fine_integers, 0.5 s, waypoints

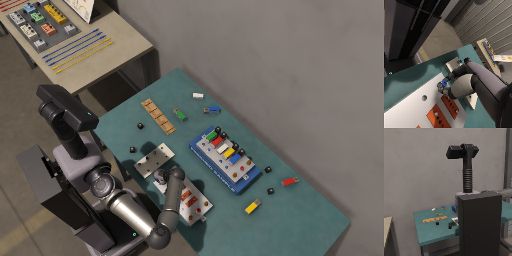R 296 -171 901, -2 -4 -100, -36 93 -3, 4, tips 13 27 104, 14 49 105, 5 37 53, -8 36 47. Base. Camera 65 -663 2323, 33 39 -86, 81 -59 4
29566,-17065,90081,5635,-30684,514,381,1301,2660,10401,1354,4867,10525,513,3734,5298,-847,3579,4676,0,0,0

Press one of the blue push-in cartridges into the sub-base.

29507,-17158,89176,5634,-30672,510,0,1742,5448,9091,1921,2157,9085,509,3733,5284,-847,3578,4776,-3,9,0
